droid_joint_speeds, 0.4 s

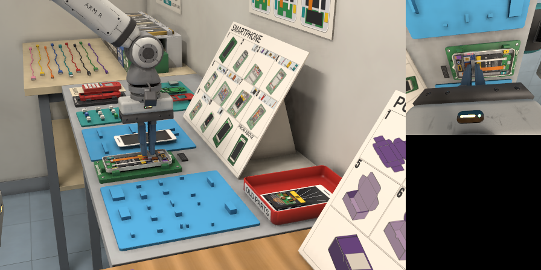R joints -4 15 116 0 48 -87, 502 31 44, 0 0 -100, -100 -2 0, 7. Torso joints 340. Base. Camera 309 -1012 492, 27 89 -37, 96 -30 0

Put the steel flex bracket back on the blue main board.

[0.00, 0.01, 0.00, 0.00, -0.01, 0.00, 0.96, 0.000, 0.000, 0.000, 0.000]
